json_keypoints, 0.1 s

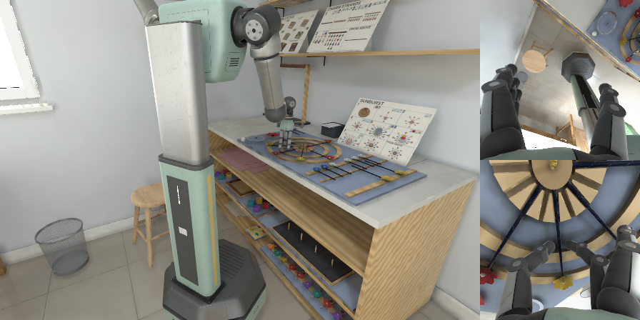R 505 -174 832, -12 -2 -99, -95 -29 12, 16, tips 0 -17 145, 23 91 139, 0 16 147, -23 90 139. L 410 331 1314, 0 0 -100, 0 -100 0, 126, tips 0 76 145, 23 -74 147, 0 -74 147, -23 -74 147. Base. Camera -786 -691 1308, 78 50 -38, 54 -84 -2
{"right": {"points": [519.1, -171.5, 951.4, 522.0, -169.3, 830.2, 488.3, -179.6, 834.4], "thumb": [0.0, -17.5, 144.6], "index": [23.0, 90.7, 138.6], "middle": [0.0, 15.8, 146.8], "ring": [-23.0, 89.8, 139.0]}, "left": {"points": [410.7, 330.9, 1434.4, 410.5, 257.8, 1314.4, 410.4, 403.9, 1314.4], "thumb": [0.0, 75.7, 144.9], "index": [23.0, -74.0, 146.6], "middle": [0.0, -74.0, 146.6], "ring": [-23.0, -74.0, 146.6]}, "base": [0.0, 0.0, 0.000]}

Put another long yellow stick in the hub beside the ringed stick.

{"right": {"points": [519.1, -171.5, 951.5, 522.7, -169.0, 830.2, 487.6, -179.7, 834.5], "thumb": [0.0, -18.1, 144.6], "index": [23.0, 100.1, 130.9], "middle": [0.0, 16.1, 146.8], "ring": [-23.0, 100.3, 130.7]}, "left": {"points": [410.7, 330.7, 1434.4, 410.4, 257.8, 1314.4, 410.3, 403.9, 1314.5]}, "base": [-0.1, -0.1, 0.000]}
